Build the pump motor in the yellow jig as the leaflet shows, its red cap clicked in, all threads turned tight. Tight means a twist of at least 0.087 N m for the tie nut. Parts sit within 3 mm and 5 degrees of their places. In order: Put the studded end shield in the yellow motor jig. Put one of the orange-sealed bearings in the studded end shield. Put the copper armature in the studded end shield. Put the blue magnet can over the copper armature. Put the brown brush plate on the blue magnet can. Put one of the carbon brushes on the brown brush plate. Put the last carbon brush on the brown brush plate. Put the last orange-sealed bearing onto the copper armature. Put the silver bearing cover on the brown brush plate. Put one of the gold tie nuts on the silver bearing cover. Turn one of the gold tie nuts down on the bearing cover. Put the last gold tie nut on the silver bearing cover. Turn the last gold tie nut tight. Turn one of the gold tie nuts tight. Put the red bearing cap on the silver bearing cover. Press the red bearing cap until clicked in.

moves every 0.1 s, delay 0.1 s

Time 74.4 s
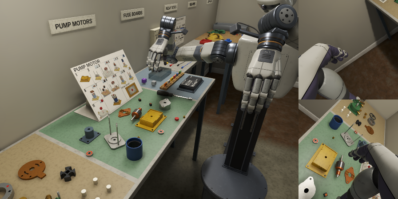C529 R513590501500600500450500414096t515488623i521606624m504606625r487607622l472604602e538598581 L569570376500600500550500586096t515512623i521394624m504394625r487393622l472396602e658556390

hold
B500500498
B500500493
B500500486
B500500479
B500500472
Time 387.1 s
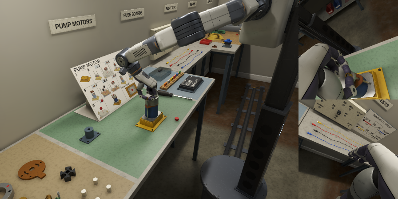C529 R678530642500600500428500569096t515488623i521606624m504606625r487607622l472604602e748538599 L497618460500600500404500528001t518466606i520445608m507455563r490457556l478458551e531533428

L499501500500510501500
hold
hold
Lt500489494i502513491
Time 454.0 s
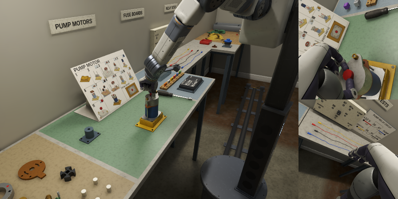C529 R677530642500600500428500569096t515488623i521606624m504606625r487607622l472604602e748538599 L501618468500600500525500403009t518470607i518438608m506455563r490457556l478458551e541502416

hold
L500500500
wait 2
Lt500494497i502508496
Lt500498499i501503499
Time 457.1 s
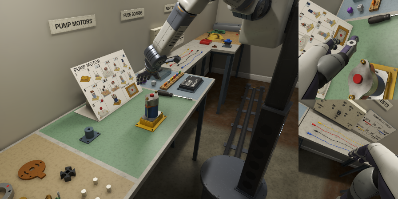C529 R677530642500600500428500569096t515488623i521606624m504606625r487607622l472604602e748538599 L501608468500600500525500403032t566404578i524361601m504353608r482369610l460395599e543494416

Lt496515511i492538525m499548521r501517510l502502502
Lt489530514i490569528m500589500r504570513l507535514
Lt477541509i494576516m502590468r507596481l515572498
Lt468542497i499558502m503558452r507577455l516571469
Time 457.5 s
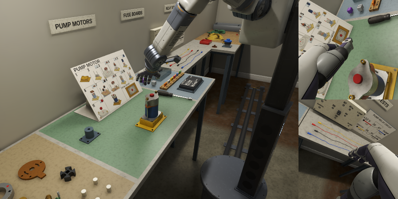C529 R677530642500600500428500569096t515488623i521606624m504606625r487607622l472604602e748538599 L501608468500600500525500403000t554411585i518393623m503398625r484383616l461391597e543494416

Lt476531495i501529496m502519466r504534452l506545459
Lt485518494i500505499
Lt494506496i500502499m500501494r500500492l504500491
L500500500501500500500t497503497r500500497l502499495
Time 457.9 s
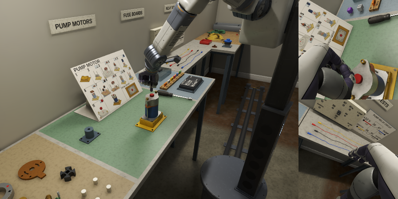C529 R677530642500600500428500569096t515488623i521606624m504606625r487607622l472604602e748538599 L501608468500600500525500403000t525453584i517449625m506456579r490460569l476462565e543494416

L500501499504500501500t498502498i501504499
L501503498507500502500i501503499r500500499
L501504498510500502500
L501504498510500503500i500501500
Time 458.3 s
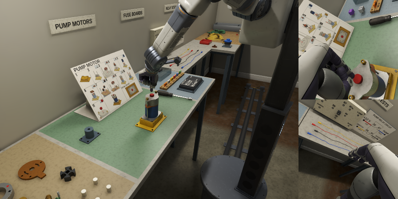C529 R677530642500600500428500569096t515488623i521606624m504606625r487607622l472604602e748538599 L501608468499600504525504403000t521456580i517451625m506456575r490460567l478461560e545496414

L500506498509500502500i499500500
L500508499506500502500i499499500
L500509500
L500509500
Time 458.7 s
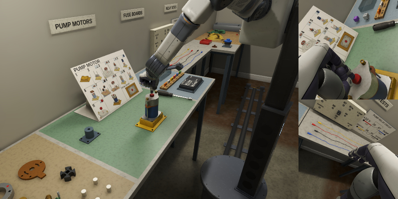C529 R677530642500600500428500569096t515488623i521606624m504606625r487607622l472604602e748538599 L501610468496599516525516404000t521456580i517453624m506456575r490460566l478461560e546501411

L501508500i500501500
L501510499500500500500i500499501
L501512499
L500514499i500499500
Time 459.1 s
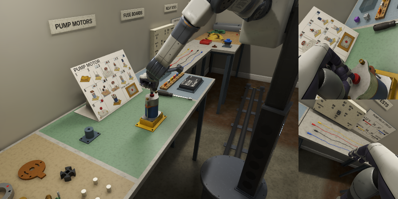C529 R678530642500600500428500569096t515488623i521606624m504606625r487607622l472604602e748538599 L501612468495598517525518405000t521456580i518454624m506456575r490460566l478461560e546503411

L501516498i499496501
L501518498
Li499494502
hold
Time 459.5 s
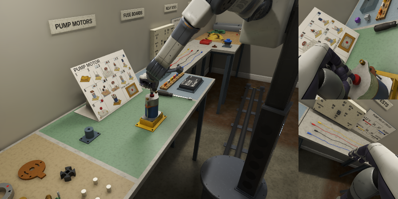C529 R678530642500600500428500569096t515488623i521606624m504606625r487607622l472604602e748538599 L501612469494598518525519405000t521456580i518456623m506456575r490460566l478461560e546504411

Li499493503
hold
hold
L501510498i499493502
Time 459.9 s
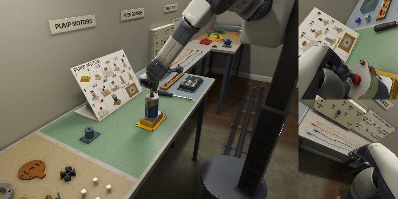C529 R678530642500600500428500569096t515488623i521606624m504606625r487607622l472604602e748538599 L501612469494598518525519405000t521456580i518456623m506456575r490460566l478461560e546504411

L501501498i499492502
L500489499
L500475501i499493502
L501461501i499497501
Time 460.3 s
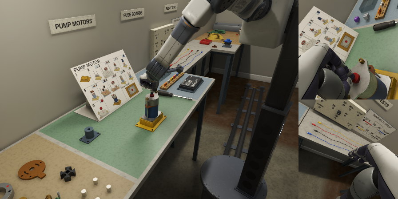C529 R677530642500600500428500569096t515488623i521606624m504606625r487607622l472604602e748538599 L501611468496598517525518405000t521456580i517452624m506456575r490460566l478461560e546502411

L502454500i500499500
L502452500i500501500
L500455500
L499463500i500501500
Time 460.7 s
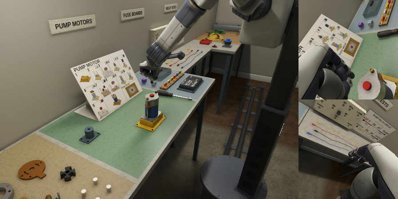C529 R678530642500600500428500569096t515488623i521606624m504606625r487607622l472604602e748538599 L502595468495598517525517405000t521456580i517451625m506456575r490460566l478461560e551490411

L498474500e511482501
L499486500
hold
hold
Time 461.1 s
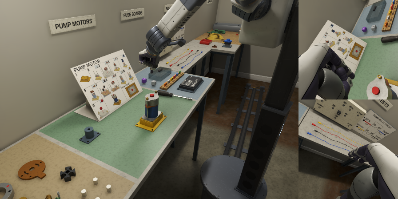C529 R677530642500600500428500569096t515488623i521606624m504606625r487607622l472604602e748538599 L501584468495598517525517405000t521456580i517452625m506456575r490460566l478461560e556481412

hold
hold
hold
hold
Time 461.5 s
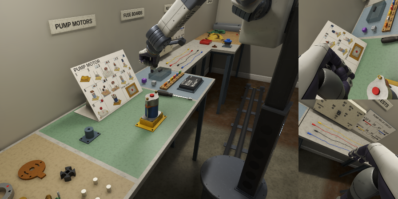C529 R677530642500600500428500569096t515488623i521606624m504606625r487607622l472604602e748538599 L501584468495598517525517405000t521456580i517452625m506456575r490460566l478461560e556481412

hold
hold
hold
hold
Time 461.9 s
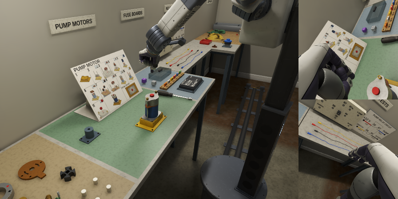C529 R677530642500600500428500569096t515488623i521606624m504606625r487607622l472604602e748538599 L501584468495598517525517405000t521456580i517452625m506456575r490460566l478461560e556481412

hold
hold
hold
hold
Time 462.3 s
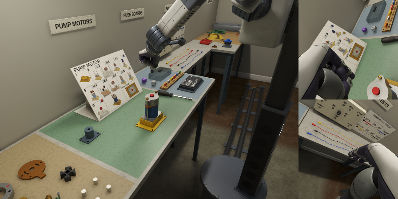C529 R677530642500600500428500569096t515488623i521606624m504606625r487607622l472604602e748538599 L501584468495598517525517405000t521456580i517452625m506456575r490460566l478461560e556481412

hold
hold
hold
hold
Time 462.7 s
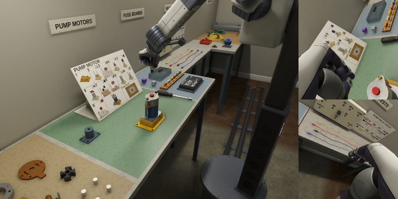C529 R677530642500600500428500569096t515488623i521606624m504606625r487607622l472604602e748538599 L501584468495598517525517405000t521456580i517452625m506456575r490460566l478461560e556481412

done
